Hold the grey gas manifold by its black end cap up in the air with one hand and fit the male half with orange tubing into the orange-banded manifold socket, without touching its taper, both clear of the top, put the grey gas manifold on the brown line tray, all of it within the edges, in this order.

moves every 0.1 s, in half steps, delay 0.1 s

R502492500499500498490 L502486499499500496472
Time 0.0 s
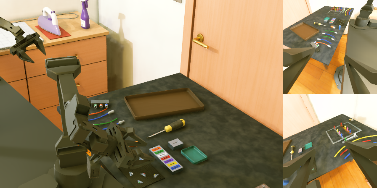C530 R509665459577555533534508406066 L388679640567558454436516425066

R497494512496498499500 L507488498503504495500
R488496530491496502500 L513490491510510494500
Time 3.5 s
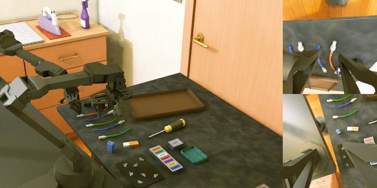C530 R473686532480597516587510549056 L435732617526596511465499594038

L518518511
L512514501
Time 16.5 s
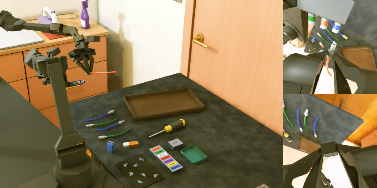C530 R421698619556577530421540546028 L446691631536572441550539577013

L493490440493498486500
L485490461495498488500
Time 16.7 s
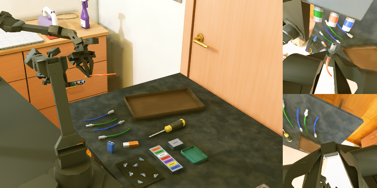C530 R421698619556577530421540546028 L446692625538570440552538577013

L484474481
hold
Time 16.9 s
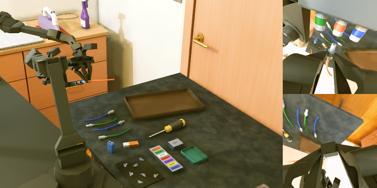C530 R421698619556577530421540546028 L444696622538570439551538577013

L496448501
hold
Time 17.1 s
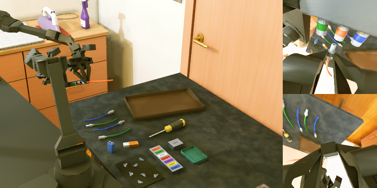C530 R421698618556577530421540546028 L444696622538570439552538577013

hold
hold
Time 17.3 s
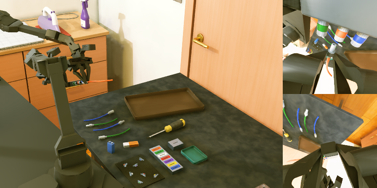C530 R421698618556577530421540546028 L443697622538570439551538577013

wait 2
L499460504498500493500
L495472505497502497500
L492474508494504499500
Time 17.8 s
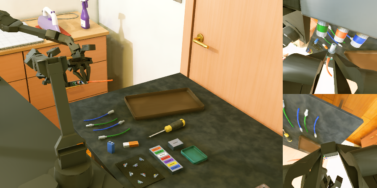C530 R421698618556577530421540546028 L443697622538570439551539577013

L489474512494504500500
L488474514493504502500
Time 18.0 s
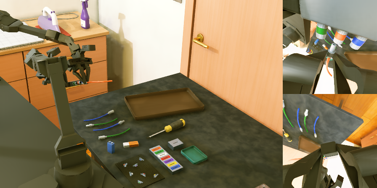C530 R421698618556577530421540546028 L443697622537570439552539576013

L487474511493504502500
L487472509494506500500
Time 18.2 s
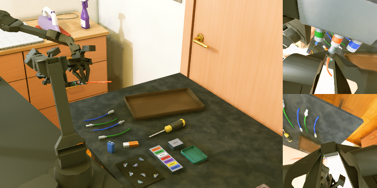C530 R421697618556577530421540546028 L442698623535570437552541575013

L488474507494504500500
hold
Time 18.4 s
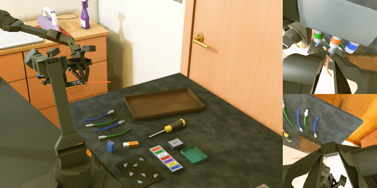C530 R421698618556577531420540545028 L441698623533569436552544573013

hold
hold
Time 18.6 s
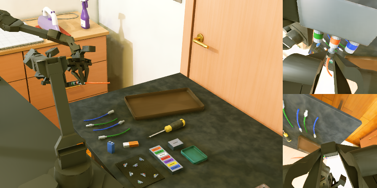C530 R420698618556577531420540544028 L440698623531569435552545572013

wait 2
L501468504
L503466505499500496500
L503464503501498496500
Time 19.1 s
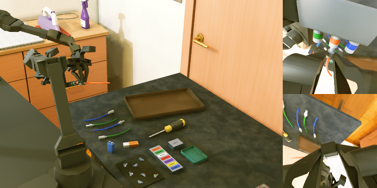C530 R420698618555577531420540544027 L440698623531569434552546572013

L503464505501498496500
L505462503
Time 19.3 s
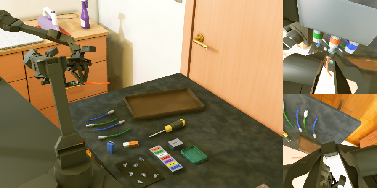C530 R420698618555577531420540544027 L439698623530569435551546572013

L503462503499500496500
L503460503
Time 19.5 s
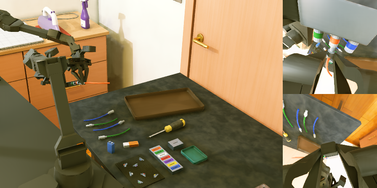C530 R420698618555577531420540544027 L439698624530570435550546573013

hold
L501466504501500496500
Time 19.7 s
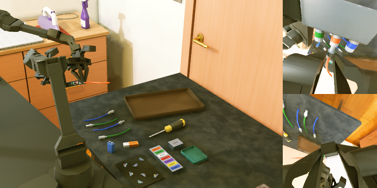C530 R420698618555577531420540544027 L439698624530570435550546573013

L501470504
L499470504501500496500
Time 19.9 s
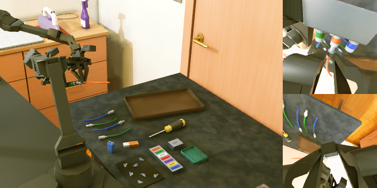C530 R420698618555577531420540544027 L439698624530570435550546573013

hold
hold
hold
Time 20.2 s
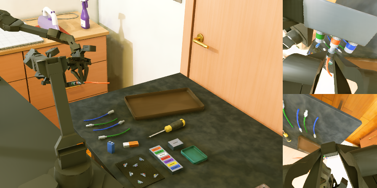C530 R420698618555577531420540544027 L439698624529571436549547574013

hold
R520466503508506502500 L499474506506496491500
R530468504508508500500 L494480509511492488500
R542468505508512500500 L490484514517490484500
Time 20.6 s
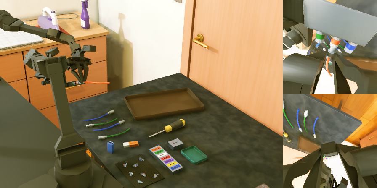C530 R420698618555577531420540544027 L439698624529571436549546574013

R552468505509514498500 L487486517519488484500
R564468508509518498500 L487488519520486485500
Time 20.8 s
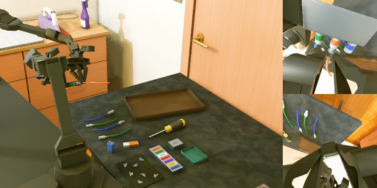C530 R420698618555577530420540544027 L438699625533573440548542577013

R572468508509522498500 L485488519518486486500
R582468509511524499500 L485490517
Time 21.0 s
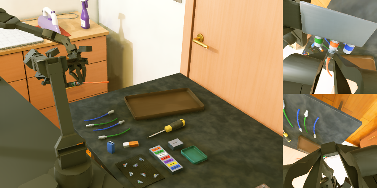C530 R420698618555577530419541543028 L438700626538575445546536581013

R591468509511528499500 L485492517501498496500
R595468508511530499500 L486492513486504505500
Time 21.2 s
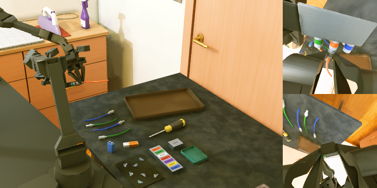C530 R420698618555577531419541543028 L437700626542575450544532584013

R599466509511532497500 L489492512472508511500
R601466509 L489492510463512517500
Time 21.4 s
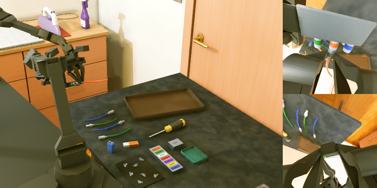C530 R420698618555578531419541542028 L437700627542574448544533583013

R601466507 L492498508458514520500
R601466509 L492500506457516522500
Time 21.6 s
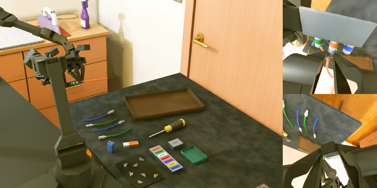C530 R420698618555577531419541542028 L436699627539570440545543579013

L493502504462514519500
R601466509 L492504506485508509500
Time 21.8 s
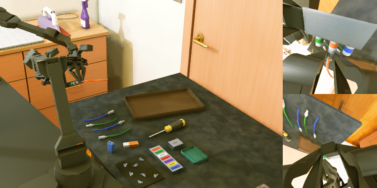C530 R420698618555577530419541542028 L436698627533564430545554571013

L492506506511500499500
L493506504532494490500
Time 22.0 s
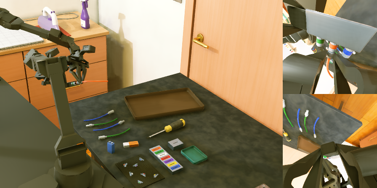C530 R420698618556577530419541543028 L436699628529559424544562565013

L490502506543492484500
L490498506549492479500
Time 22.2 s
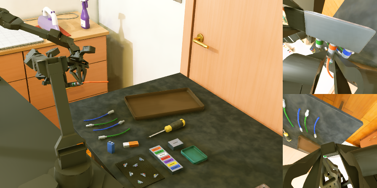C530 R421698618556577530420541543028 L437700628531562428543558569013

L490496506549492479500
L490494506544494482500
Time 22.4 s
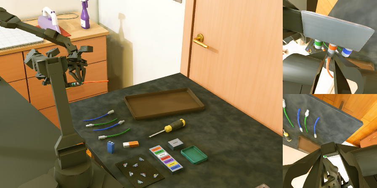C530 R421698618556577530420541543028 L436700628536569438542548577013

L490490506535498486500
L491488504523502489500
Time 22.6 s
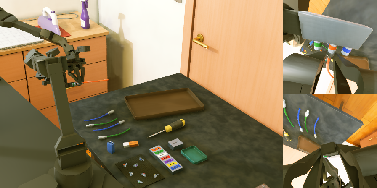C530 R421698618556577530420541543028 L436701628542574448541536584013

hold
hold
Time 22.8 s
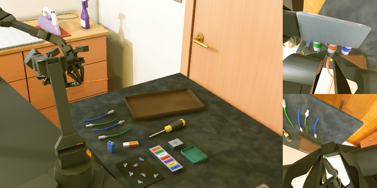C530 R421698618556577530420541543028 L436701628544577453540530587013

L491486502491508502500
L489486501477512509500
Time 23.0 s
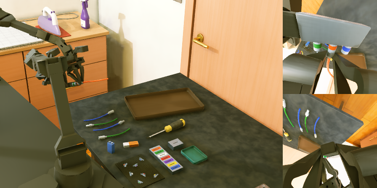C530 R421698618556577530420541543028 L436701628545577455541528587013

L490486499464516513500
L492492500459516516500
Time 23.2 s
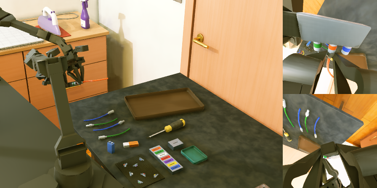C530 R421698618556577530420541543028 L436700628543575450542532585013

L492498498458516520500
L492500500460516521500
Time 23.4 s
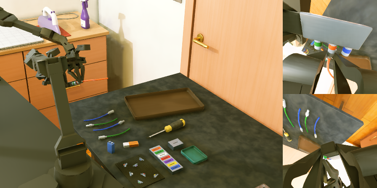C530 R421698618556577530420541543029 L436699628539570440544543579013

L492500500469512515500
L491502502485508509500
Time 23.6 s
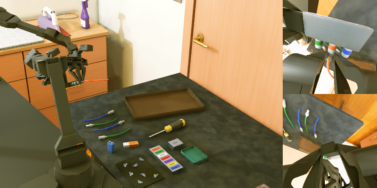C530 R421698618556577530420541543029 L436699628533564431544554572013

L491504502508502500500
R589466508 L492504500525498492500
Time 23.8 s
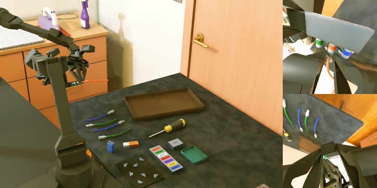C530 R421698618556577530420542543029 L436699628531560426544560567013

R572468508513524499500 L495496497528498487500
R552470507510518501500 L495480495523502483500
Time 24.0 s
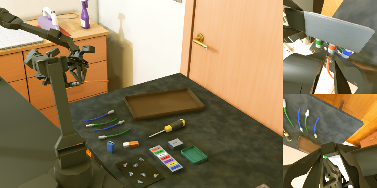C530 R421698618556577530420542543029 L437700628532563429543558570013

R526474505510510502500 L499468489515506483500
R499476504509502504500 L502456484507510481500
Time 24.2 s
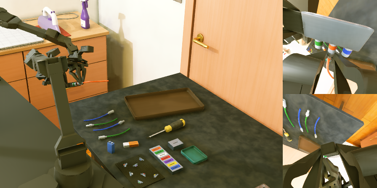C530 R421698618556577529420542543029 L437700628534566434543551574013

R477478502507496504500 L505444479503512480500
R459480500507490504500 L508436475499512479500
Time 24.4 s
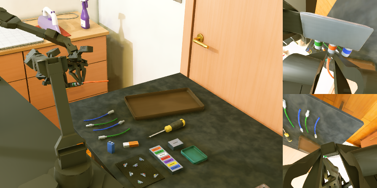C530 R421698618556578529420541544029 L437700627535568435545549575013

R459480500 L509438480
R465480501
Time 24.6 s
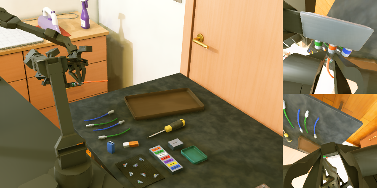C530 R421698618556577530420541544028 L437699626535567435549546574013

R479480503505494503500 L507454487496498491500
R491478504505498503500 L504462491498498493500
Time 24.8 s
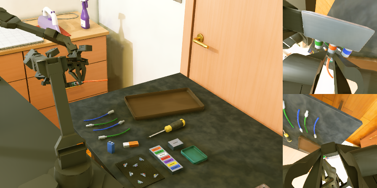C530 R420698618556577530420540545027 L437699626534567434551546573013

R497478505 L504464493497496495500
R501478504505500503500 L504466493
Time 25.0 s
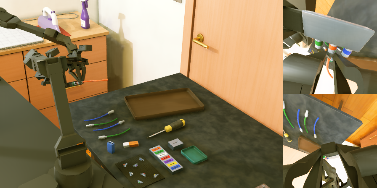C530 R420698618556577530420540545027 L437699626535567435550546573013

hold
hold
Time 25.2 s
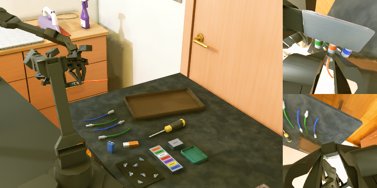C530 R420698618556577530420540545027 L437699626535567435550546574013

L504466493498500493514
hold
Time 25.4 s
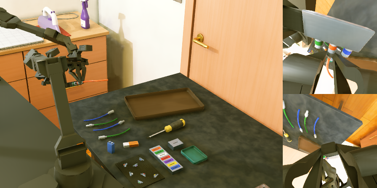C530 R420698618556577530420540544027 L437699626535567435549546574013

hold
hold
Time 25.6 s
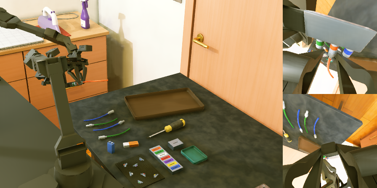C530 R420698618556577530420540545027 L437699626535567435550546574027

R500476506506500501500
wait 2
L504452509
L505440522498498491500
L503422538
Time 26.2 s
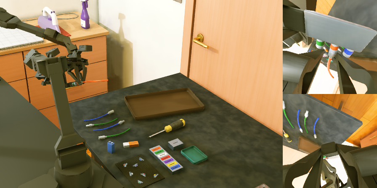C530 R420698618556578530420540544027 L437699626534567435550546574027

L501402552499498487500
L493388566499498487500
